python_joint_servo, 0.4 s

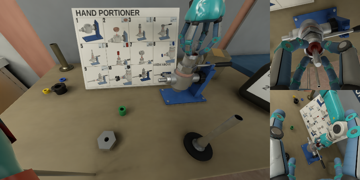R joints 65 56 -18 130 104 -70 112, 333 -82 1408, 17 83 -53, 94 -29 -16, 126, tips 0 -73 123, 72 0 123, 0 72 123, -72 0 123. L joints 82 26 -71 77 -95 82 46, 507 27 1124, 6 -12 -99, 94 -34 10, 35, tips 0 24 123, 25 0 123, 0 -25 123, -24 0 123. Torso joints 630. Base. Head 30 43. Camera 148 41 1229, 63 36 -68, 50 -87 0
right.servo_j([1.142, 0.984, -0.312, 2.275, 1.816, -1.218, 1.949])
right.gripper.move(0.126)
right.move_thumb(0.000, -0.073, 0.123)
right.move_index(0.072, 0.000, 0.123)
right.move_middle(0.000, 0.072, 0.123)
right.move_ring(-0.072, 0.000, 0.123)
left.servo_j([1.438, 0.450, -1.239, 1.341, -1.657, 1.431, 0.805])
left.gripper.move(0.035)
left.move_thumb(0.000, 0.024, 0.123)
left.move_index(0.025, 0.000, 0.123)
left.move_middle(0.000, -0.025, 0.123)
left.move_ring(-0.024, 0.000, 0.123)
torso.move(0.630)
base.move(0.000, 0.000, 0.000)
head.move(0.519, 0.751)

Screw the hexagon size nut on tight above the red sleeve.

left.servo_j([1.472, 0.469, -1.216, 1.359, -1.628, 1.467, 0.814])
left.gripper.move(0.077)
left.move_thumb(0.000, 0.047, 0.123)
left.move_index(0.048, 0.000, 0.123)
left.move_middle(0.000, -0.048, 0.123)
left.move_ring(-0.047, 0.000, 0.123)
